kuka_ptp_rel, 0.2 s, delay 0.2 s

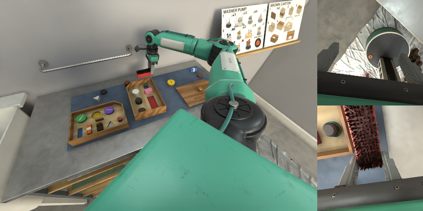R joints 76 71 -76 81 91 -85 -51, 590 -569 95, 7 11 -99, 87 -50 0, 41. L joints 101 62 -69 116 110 -115 60, 447 307 345, 0 0 -100, 0 -100 0, 110. Torso joints 574. Base. Head -50 50. Camera 91 -70 565, 42 -48 -77, -76 -64 -1

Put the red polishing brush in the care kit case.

R: PTP_REL {A1 -0.76, A2 2.18, A3 0.24, A4 5.73, A5 -0.63, A6 0.94, A7 11.46}
R: GRIP(29.3)
L: PTP_REL {A1 -0.03, A2 -0.03, A3 -0.02, A4 -0.05, A5 -0.04, A6 0.01, A7 -0.03}
